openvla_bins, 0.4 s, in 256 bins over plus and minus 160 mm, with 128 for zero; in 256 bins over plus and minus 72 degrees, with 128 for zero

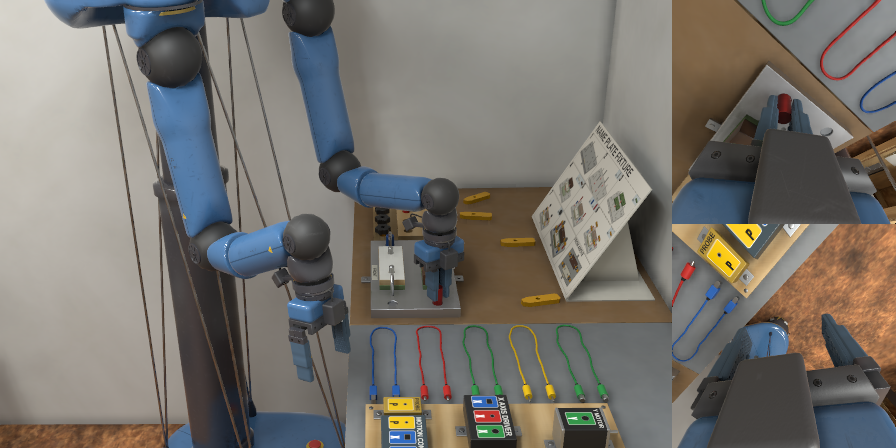R -20 229 1418, 12 93 33, -59 34 -73, 94. L 217 144 1776, 3 90 44, -88 24 -40, 18. Base. Camera 964, -3 -90 -44

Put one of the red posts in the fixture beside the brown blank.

128 128 128 128 128 128 255 128 129 129 128 128 128 88 128 128 128
